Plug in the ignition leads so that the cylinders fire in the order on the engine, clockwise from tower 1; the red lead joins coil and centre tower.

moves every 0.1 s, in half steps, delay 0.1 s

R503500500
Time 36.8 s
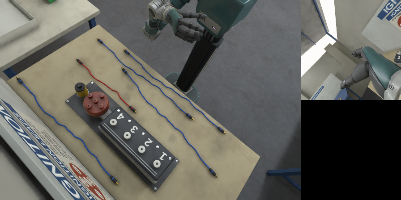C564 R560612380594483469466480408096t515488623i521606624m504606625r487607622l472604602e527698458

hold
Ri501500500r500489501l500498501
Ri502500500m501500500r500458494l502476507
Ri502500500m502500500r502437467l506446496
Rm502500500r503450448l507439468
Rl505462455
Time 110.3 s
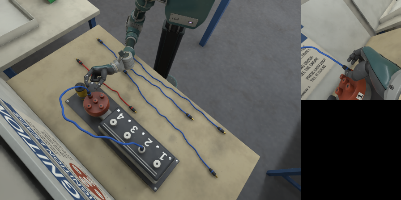C564 R454692356471513405404494528027t516526625i524569625m506568626r490540562l479539556e501704472

R515450541i500502500m500502500
R512456531t499498500i500501500r500500502l500500502
R507466520i500501500m500502500r500500501
R506476512
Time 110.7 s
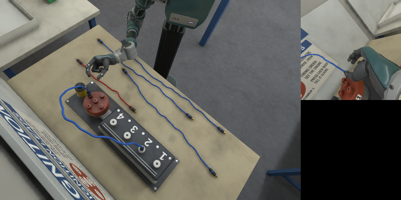C564 R456682364471513405404493528032t515524625i524570625m506570626r490540566l479539559e501702480

R504488505t500499500
hold
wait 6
R501500498
R506498492500498503500
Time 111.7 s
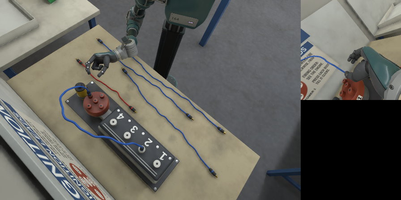C564 R456680365471513405404493528034t515523625i524571626m506571626r490540566l479539559e500701481

R510492483500492507500
R520486470499484514500
R528482458500476520500
R538480448501470526500e459494488
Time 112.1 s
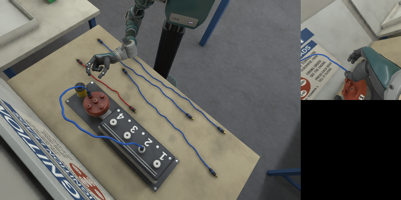C564 R458679361476511404403489523034t515523625i524571626m506571626r490540566l479539559e498701480

R545478441501464533500e452492485
R559480436503458540500e441486482
R570484435505450544500e428480480
R580494437507446548500e422474478
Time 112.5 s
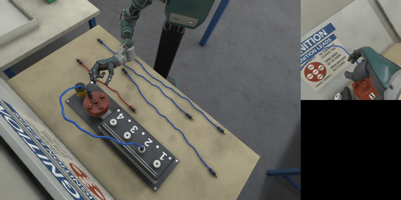C564 R468675349497510401405467499034t515523625i524571626m506571626r490540566l479539559e488700476

R587508445510442554500e417468474
R591524453514438559500e414460472
R589544466518434563500e411452470
R579564483524432565500e410442471
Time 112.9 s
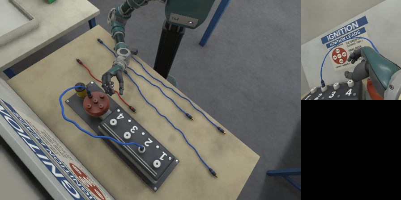C564 R486677338531522407431438463034t515523625i524571626m506571626r490540566l479539560e472694471

R562584503529432568500
R547586520529434573500
R540580534522434578500
R552562551513428574500
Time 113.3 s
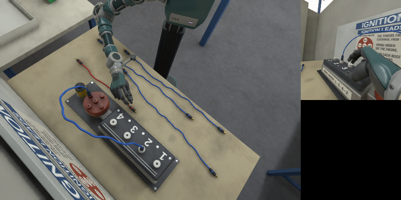C564 R500694338549557434490429431034t515522625i524571626m506571626r490540566l479539560e454681464

R566552566509422566500e472472470
R565544580506420559500
R547542589503420557500
R528538594502418551500
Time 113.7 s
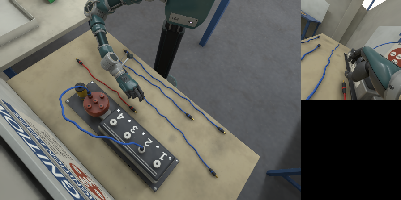C564 R510707351542583464557445439034t515522625i524571626m506571626r490540566l479539560e447674458

R509534596503418547500
R492530596504422542500
R479524593505426538500
R469516586506428532500
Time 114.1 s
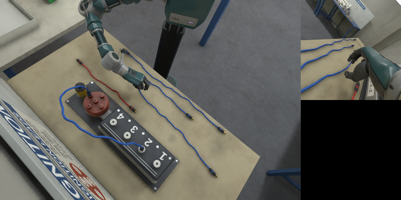C564 R512715371525596484594472482034t515522625i524571626m506571626r490540566l479539560e443668453

R462510579509432529500
R457504570510438524500
R455500561509446521500
R458496554510452517500
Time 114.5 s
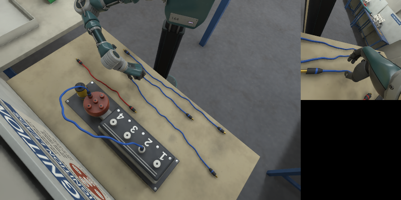C564 R503717387509600497596492527034t515522625i524571626m506571626r490540566l479539560e440663450

R461494546509458514500
R467492538509466511500
R473492527507474510500
R480494520507480508500
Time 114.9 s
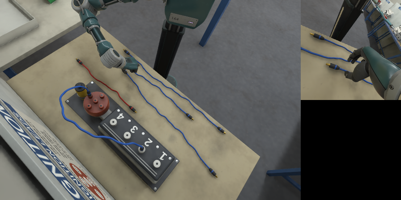C564 R494716397499600504584499554034t515522625i524571626m506571626r490540566l479539560e438660448

R488494513505488504500
hold
hold
R503500502
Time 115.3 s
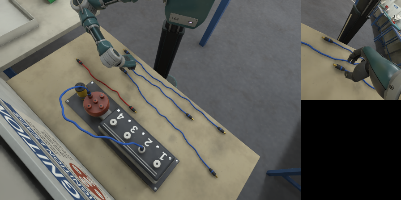C564 R490715400495600507579500561034t515522625i524571626m506571626r490540566l479539560e438659448

hold
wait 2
R500506503500498500500t500501500m500499500
R499514504t500502500i500499500
R500520507500498500500m500498500
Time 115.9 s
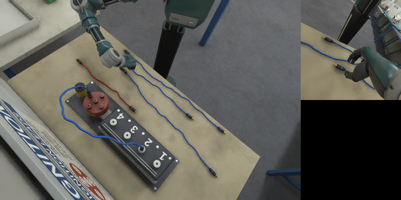C564 R490716400495600507578500562033t515523625i524571626m506571626r490540566l479539560e438659448

R498524506499498502500m500499500
R498524506499496502500i500499500m500499500
R500524507t500501500
R499524509500498500500i500499500m500499500
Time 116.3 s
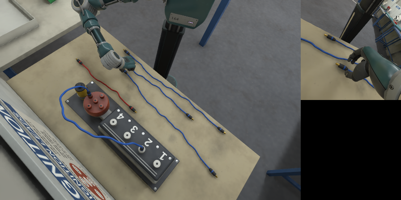C564 R490721401494600507577500564030t515524625i524569625m506570626r490540566l479539560e438660448

R497524508500498500500
R499526504
R500526503
R503524502
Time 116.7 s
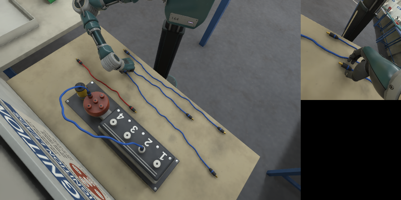C564 R489727402494600507577500564029t515525625i524569625m506569626r490540566l479539560e439661449

R502518501
R502514501
R500512500
hold
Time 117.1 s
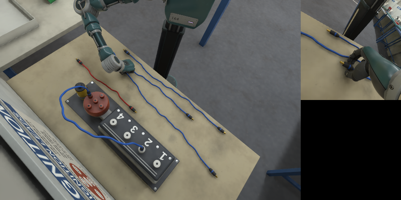C564 R489729402495600507576500564029t515525625i524569625m506568625r490540566l479539560e440663449

Rt500505500i500495500m500496501
hold
Rt500506500i500494500
Rt499507500i500494500m500496501
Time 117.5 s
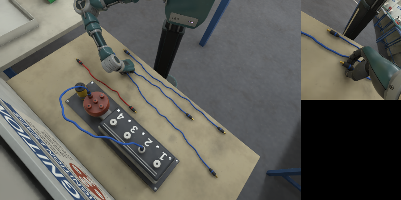C564 R489729402495600506576500564024t516526625i524564626m506566625r490540566l479539560e440663449

R502512501i500494500m500496500
Rt499508499i500494500m500495500
Rt499509499i500494500m500495500
Rt499507499i499499500
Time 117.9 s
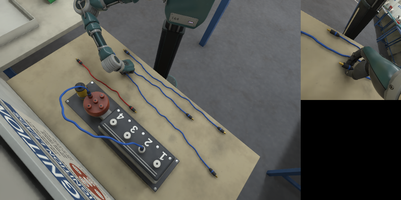C564 R489729402494600506577501564016t516528625i524558626m506561625r490540566l479539560e440663449

Rt499504499m500496500
Rm500496500
Rt500511497i499494498m500499499
Rt501522493i499489496m499495497r500500498l500501498
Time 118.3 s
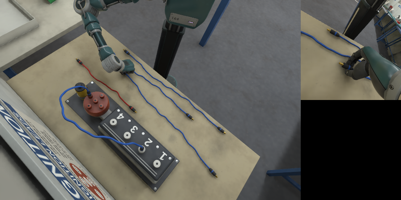C564 R489729402494600506577501564015t516528625i523558626m506557625r490540566l479539560e440663449

Rt502532488i498485494m499490495r500500497l501500497
Rt503534487i497485494m499489495r500500497l501501497
Rr500500497l501501497
Rr500500497
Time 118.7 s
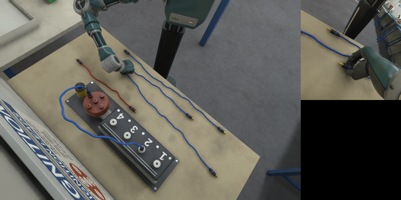C564 R488730402493600505577502564011t516530625i525555625m506556624r490540563l479540556e440663449

Rr500500497l500500498
Rr500500497l500500498
hold
Rr500501497l500501498
hold
